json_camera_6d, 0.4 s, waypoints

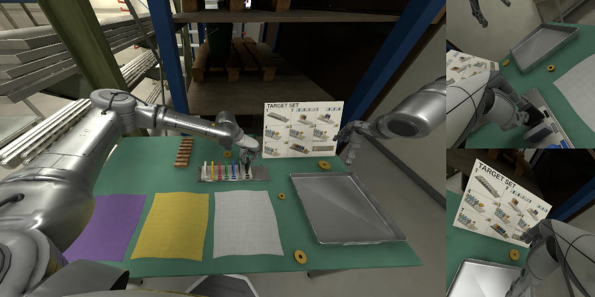R 433 2 542, 0 72 70, 31 -66 68, 104, tips 9 -10 133, 25 112 135, 7 113 135, -11 113 131. L 119 59 698, 1 72 70, -100 3 -2, 0, tips 17 -39 134, 17 -60 135, 7 -49 68, -11 -46 60. Base. Head 10 44. Camera 634, 0 -72 -70
{"right": {"position": [0.433, 0.002, 0.542], "rotation": [-0.952, -0.213, 0.220, 0.307, -0.665, 0.681], "gripper": 0.104, "thumb": [0.009, -0.010, 0.133], "index": [0.025, 0.112, 0.135], "middle": [0.007, 0.113, 0.135], "ring": [-0.011, 0.113, 0.131]}, "left": {"position": [0.119, 0.059, 0.698], "rotation": [0.030, 0.696, -0.717, -1.000, 0.026, -0.016], "gripper": 0.000, "thumb": [0.017, -0.039, 0.134], "index": [0.017, -0.060, 0.135], "middle": [0.007, -0.049, 0.068], "ring": [-0.011, -0.046, 0.060]}, "base": [0.000, 0.000, 0.000], "head": [0.176, 0.768]}

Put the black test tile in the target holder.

{"right": {"position": [0.433, 0.002, 0.542], "rotation": [-0.952, -0.213, 0.221, 0.307, -0.665, 0.681], "gripper": 0.104, "thumb": [0.009, -0.010, 0.133], "index": [0.025, 0.112, 0.135], "middle": [0.007, 0.113, 0.135], "ring": [-0.011, 0.113, 0.131]}, "left": {"position": [0.119, 0.059, 0.701], "rotation": [0.061, 0.699, -0.712, -0.997, 0.075, -0.011], "gripper": 0.000, "thumb": [0.022, -0.055, 0.128], "index": [0.020, -0.043, 0.128], "middle": [0.007, -0.049, 0.068], "ring": [-0.011, -0.046, 0.061]}, "base": [0.001, 0.000, 0.000], "head": [0.176, 0.771]}
